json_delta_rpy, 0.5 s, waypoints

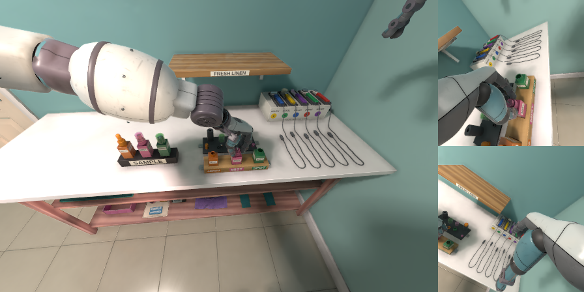R 556 -463 463, 0 0 -100, 100 0 0, 119, tips 21 -14 152, 30 130 154, 6 130 155. L 611 -115 98, 1 1 -100, -57 82 1, 20, tips 21 -38 153, 34 -78 154, 9 -78 154. Base. Head -5 45. Camera 229 -8 514, 70 -7 -71, -10 -100 0

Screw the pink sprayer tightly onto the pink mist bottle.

{"right": {"position": {"x": -0.1, "y": -0.1, "z": -0.1}}, "left": {"position": {"x": 1.3, "y": 0.0, "z": 0.1}, "rotation": {"roll": -0.9, "pitch": 0.5, "yaw": -30.4}, "grip": 0.04, "thumb": {"thumb_x": 1.1, "thumb_y": -9.5, "thumb_z": -2.4}, "index": {"index_x": -1.1, "index_y": 6.0, "index_z": -1.6}, "middle": {"middle_x": -0.1, "middle_y": 4.2, "middle_z": -1.7}}, "base": {"forward": -0.1, "left": 0.1, "turn_left": 0.0}}
